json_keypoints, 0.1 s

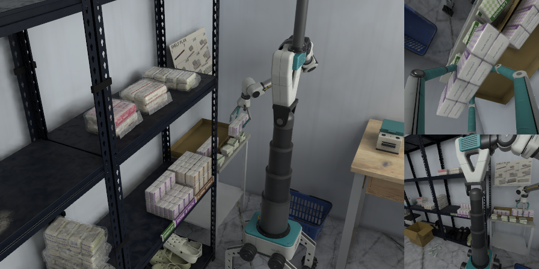R 415 -389 801, 25 -2 -97, 97 0 25, 65, tips 0 -44 200, 31 19 199, -31 19 200. Base. Camera -543 1922 2117, 40 -77 -49, -89 -46 0
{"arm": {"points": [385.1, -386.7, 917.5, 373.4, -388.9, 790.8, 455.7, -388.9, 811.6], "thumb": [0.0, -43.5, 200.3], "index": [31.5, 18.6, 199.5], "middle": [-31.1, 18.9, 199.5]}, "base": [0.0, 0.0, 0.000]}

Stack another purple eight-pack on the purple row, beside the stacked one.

{"arm": {"points": [306.6, -383.5, 919.5, 294.6, -385.7, 795.0, 363.5, -385.7, 808.2], "thumb": [0.0, -15.7, 195.2], "index": [24.7, 0.3, 196.0], "middle": [-22.8, -1.6, 195.4]}, "base": [0.0, -0.2, 0.000]}
